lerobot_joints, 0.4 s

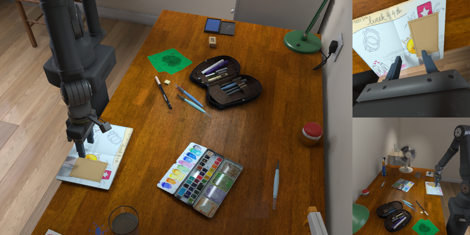R joints -33 33 117 -11 25 -49, 360 203 54, 12 -2 -99, 99 5 12, 54. Camera 884 644 903, -64 -17 -75, -27 96 1
{"j1.pos": -33.5, "j2.pos": 33.1, "j3.pos": 117.4, "j4.pos": -11.4, "j5.pos": 24.6, "j6.pos": -49.3, "grip.pos": 49}

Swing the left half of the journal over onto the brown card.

{"j1.pos": -40.4, "j2.pos": 29.2, "j3.pos": 130.0, "j4.pos": -54.9, "j5.pos": 15.5, "j6.pos": 0.5, "grip.pos": 49}
